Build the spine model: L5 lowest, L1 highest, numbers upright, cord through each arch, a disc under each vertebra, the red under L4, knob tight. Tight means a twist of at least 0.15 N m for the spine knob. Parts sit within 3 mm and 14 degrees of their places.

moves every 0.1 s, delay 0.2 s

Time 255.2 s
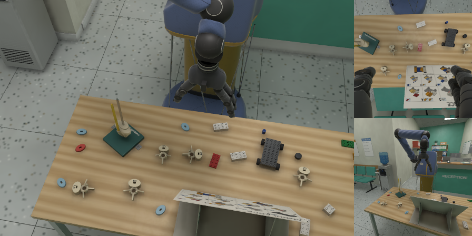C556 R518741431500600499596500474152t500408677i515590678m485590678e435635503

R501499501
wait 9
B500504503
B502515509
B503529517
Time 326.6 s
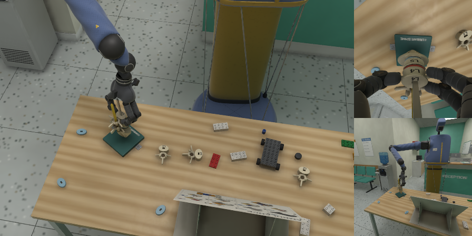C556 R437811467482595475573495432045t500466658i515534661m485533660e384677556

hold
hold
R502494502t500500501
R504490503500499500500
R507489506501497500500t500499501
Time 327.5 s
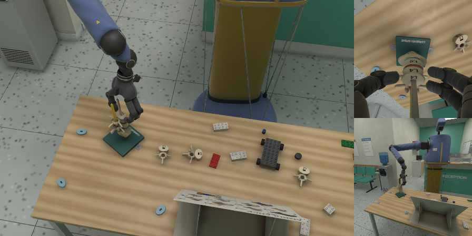C556 R440808469483595475576496436052t500462661i515537663m485537663e384676558

R496514523503481500500t500501498i500498498m500498498
R484511526503480499500t500502500i500499500m500499500
R473506527502480499500t500503499i500498499m500498499
R463504524501482499500t500499500i500500499m500500499
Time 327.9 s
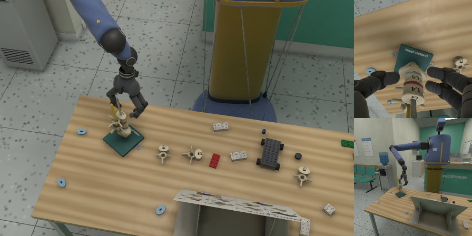C556 R442813476488596476589500454049t500464660i515535662m485535663e383676564

R457504517501485499500t500499500
R452507506501489500500
R448511496501493500500i500501500
R447515486500497500500
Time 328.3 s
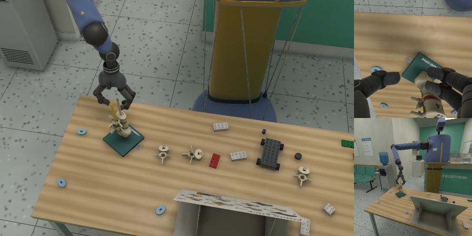C556 R429817486495597477598500480047t500465659i515534661m485534661e382670581

R448518482
R452520480
R457520480
R468520483
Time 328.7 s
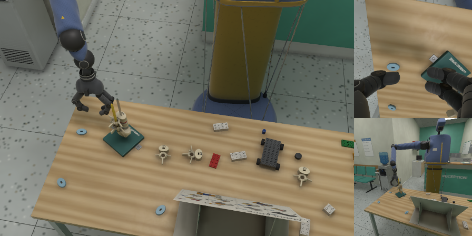C556 R404824481498598478599499489048t500464660i515535661m485535661e382670581

R479520489e500510476
R490516495
R496511497
R499506501
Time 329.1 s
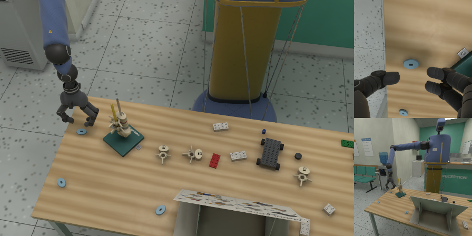C556 R389834475498598478599499489048t500464660i515535661m485535661e382674573

hold
hold
hold
R501503500500498500500
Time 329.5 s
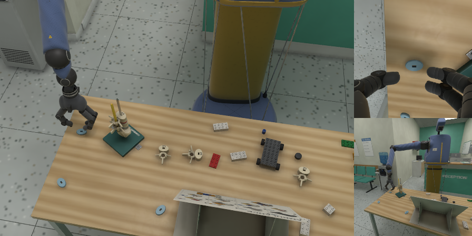C556 R388837473498597478599500489048t500464660i515535661m485535661e383675570

R501508499500496500500
R501512499500496501500
R501514499499497501500
R502514500499498500500
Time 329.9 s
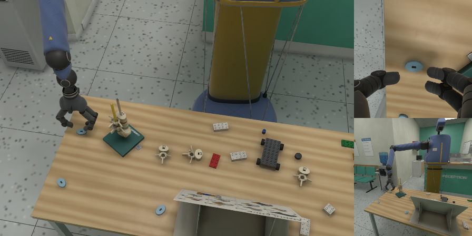C556 R388839473498598478600500492048t500464660i515535661m485535661e383676568

R501512501500499500500
R501509501
R501506500t500504499i500496499m500496499
R501503500t500512499i500488499m500489499
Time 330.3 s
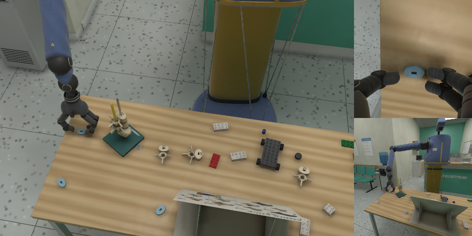C556 R388846473499597478600500495048t500464660i515535661m485535661e383679564

R501501501t500511499m500489499
Rt500506500i500495500m500495500
Rt500499499i500499500m500499499
Rt500501498i500498499m500498498
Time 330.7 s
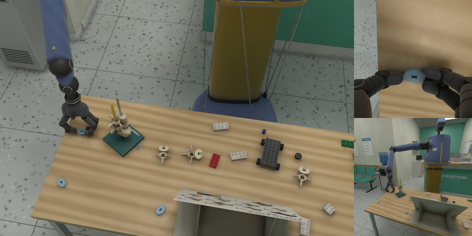C556 R388848472499597478600500495035t500471659i515529660m485529660e384680563

Rt500502498
R500498501
R501493501m500497499
R502486501i500498499
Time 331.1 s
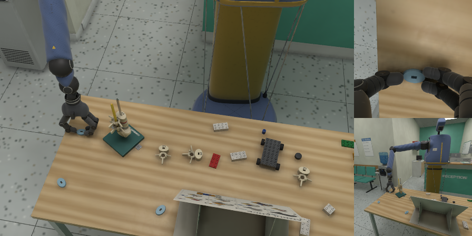C556 R388848473499597478600500495034t500471658i515527660m485527660e384680563

R504475500500501500500
R507464500500502500500
R511451498500504500500
R517444498500507500500
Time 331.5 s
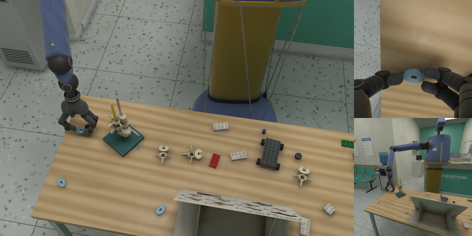C556 R388843473498597478600500494033t500471658i515527660m485527660e383678566

R521439497501510500500
R523437497501511499500
R524436496501512499500
R524437497502513500500
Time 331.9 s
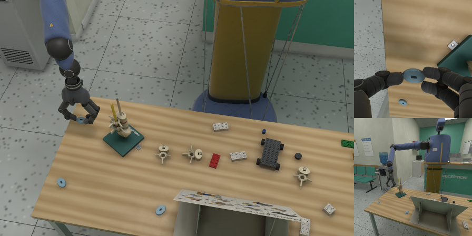C556 R394821472496597478599501485033t500471658i515527660m485527660e382671577

R525438496502515500500
R527438495501516500500
R533442495501517500500
R539450494501517500500
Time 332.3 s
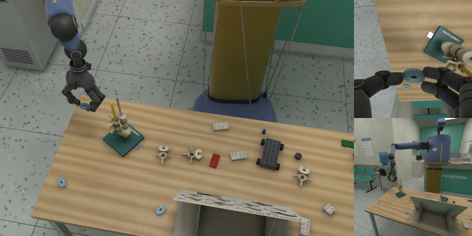C556 R404794471492597479594500466033t500471658i515527660m485527660e382667584

R545462493501516500500
R549475494501515500500
R546488495501512500500
R540496496501509500500
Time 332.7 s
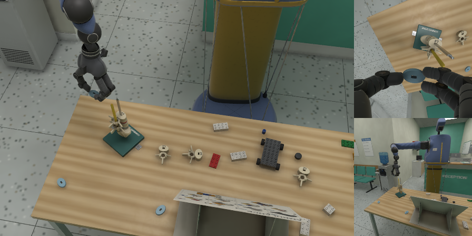C556 R419773468487597481583500444033t500471658i515527660m485527660e382667577

R528502498501505500500
R517504500501503500500
hold
hold
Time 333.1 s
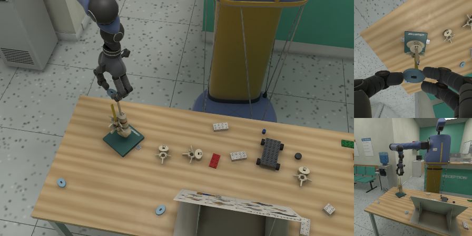C556 R434770466485597483575500433033t500471658i515527660m485527660e383670563

R502498501
Re499491502
R502499501e499492501
Re499494503
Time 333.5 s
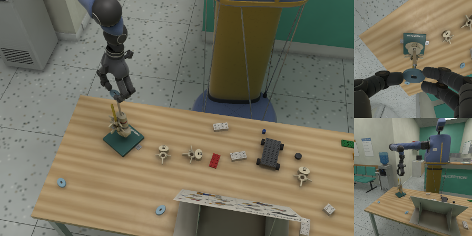C556 R437772466485597483574500432033t500471658i515527660m485527660e383670560

hold
hold
hold
R502500501501499499500
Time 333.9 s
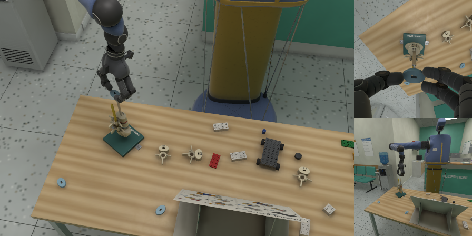C556 R437772466485597484574500432033t500471658i515527660m485527660e383668560

R502502501503499498500
R502503501504499498500
R502504501504499498500
R502504501503499498500
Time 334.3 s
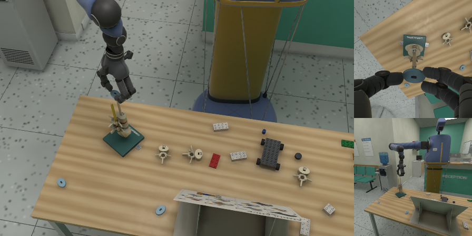C556 R437773467486598485574500433033t500471658i515527660m485527660e383668559

R502503501502499498500
R502503501
R501503501
R501504501
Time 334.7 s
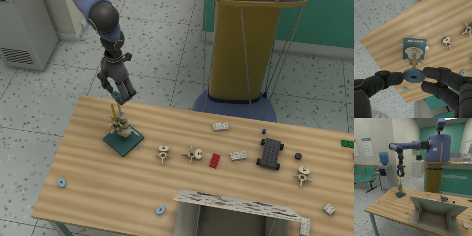C556 R438775467490599490575501434033t500471658i515527660m485527660e383668558

R501504501
R501504501
R501504501
R501503501
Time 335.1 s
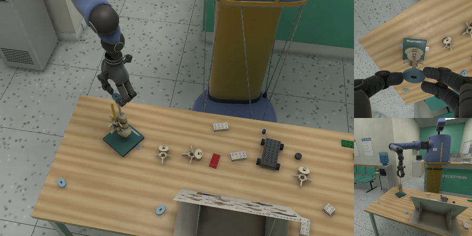C556 R438778467490599490575501434033t500471658i515527660m485527660e383669557

R501503501
R501504501m500498499
R501504501t500501500
hold
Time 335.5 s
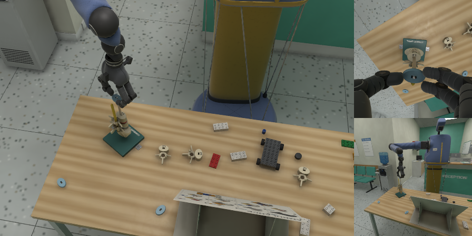C556 R438780467490599490575501434033t500471658i515527660m485527660e384669557

Rt500502500
hold
Rt500503499
R501499501i500498500
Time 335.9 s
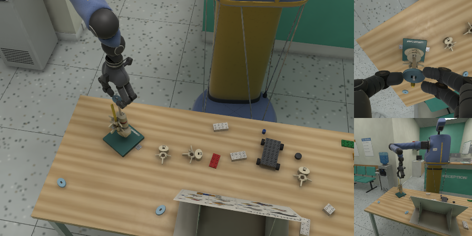C556 R438781467490599490575501434033t500471659i515527659m485526660e384670557

R502502501500500501500
R502506501499500502500t500502499
R502512501497500502500
R502518502496500503500
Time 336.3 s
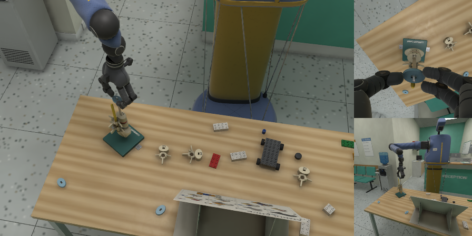C556 R438781467489599490575502434033t500471659i515527660m485526660e384670557

R501522502495500504500m500499500
R502524502495500504500
R502526502495500504500i500498499m500498500
R502525502495500504500m500498499
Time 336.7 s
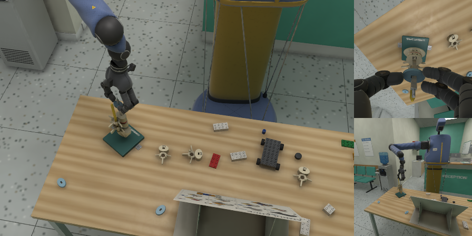C556 R438791467484598485575502434033t500471659i515527660m485527660e384672556

R502523501t500503499i500497499m500497499
R501520501498500501500e501502497
R501514501e500502500
R501508501t500502499i500498499m500498499e500502502
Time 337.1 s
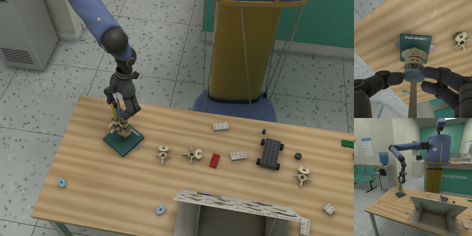C556 R438802467480596480575502434033t500471659i515526660m485527660e384676554

Rt500501500i500499500m500499500
R501500501t500499500i500501500m500501500
Rt500498500i500502500m500502500
Rt500496500i500504500m500504500
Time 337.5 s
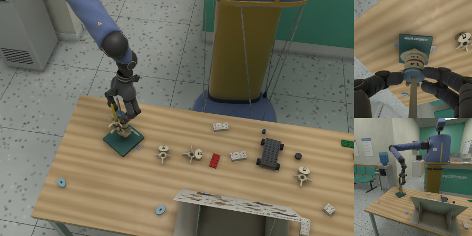C556 R438805467480596479575502434033t500471659i515526659m485527660e385676553

Rt500494500i500506500m500506500
Rt500494500i500507501m500507500
Ri500505501
hold
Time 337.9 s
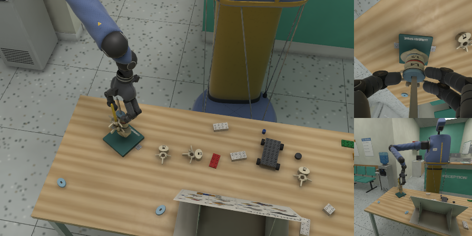C556 R438806467480596479575501434042t500466659i515531660m485531661e385676553

hold
hold
R502495502
R504490503
R509489506500502500500
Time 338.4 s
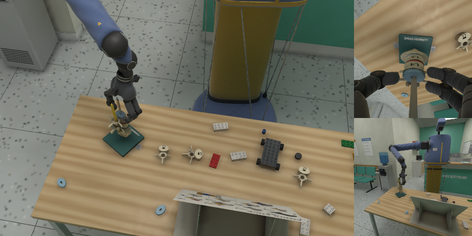C556 R438806467480596479575501434049t500463659i515535660m485535661e385676553

R514492508501504500500
R520502508501507500500
R526512506500509500500
R534519502500512501500
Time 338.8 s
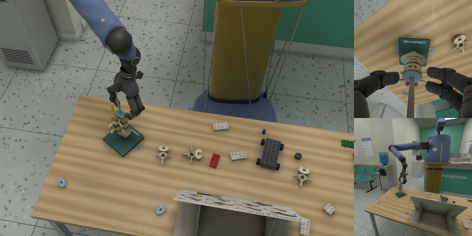C556 R442802469479596480572501431049t500463659i515535660m485535661e385676552

R541520495501514501500e519520440
R546518487501514501500e525521432
R548513481500513501500e530519432
R548512479500513501500
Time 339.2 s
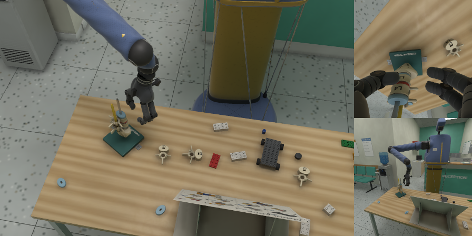C556 R457811468476596485558501419049t500463659i515535660m485535661e390683533

R549511478500513501500
R549513478500513502500
R549515479500513502500e547518441
R549517479499513502500e551511442
